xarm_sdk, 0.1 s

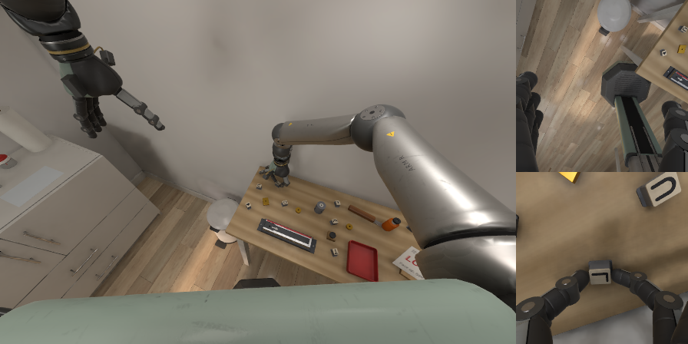R 602 -122 26, -1 -2 -100, 74 67 -2, 22, tips 0 -23 144, 23 100 132, 0 17 145, -23 100 131. L 488 301 464, 0 0 -100, 0 -100 0, 126, tips 0 76 145, 23 -74 147, 0 -74 147, -23 -74 147. Base. Camera 131 -2 726, 61 -3 -79, -4 -100 0
right.set_servo_cartesian([601.5, -122.2, 26.0, -178.7, 0.5, 132.0])
right.set_gripper_position(150)
right.move_thumb(0.0, -22.6, 144.1)
right.move_index(23.0, 99.5, 131.8)
right.move_middle(0.0, 17.4, 144.8)
right.move_ring(-23.0, 99.9, 131.5)
left.set_servo_cartesian([488.4, 301.1, 463.6, 179.9, 0.1, 0.0])
left.set_gripper_position(850)
left.move_thumb(0.0, 75.7, 144.9)
left.move_index(23.0, -74.1, 146.5)
left.move_middle(0.0, -74.1, 146.5)
left.move_ring(-23.0, -74.1, 146.5)
base.move(0.0, 0.0, 0.0)

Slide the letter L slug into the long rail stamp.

right.set_servo_cartesian([602.0, -122.1, 25.3, -178.7, 0.5, 132.0])
right.set_gripper_position(215)
right.move_thumb(0.0, -25.6, 145.2)
right.move_index(23.0, 102.4, 128.8)
right.move_middle(0.0, 23.9, 146.6)
right.move_ring(-23.0, 102.9, 128.3)
left.set_servo_cartesian([488.6, 301.0, 463.7, 180.0, 0.1, 0.0])
base.move(0.0, 0.1, 0.0)
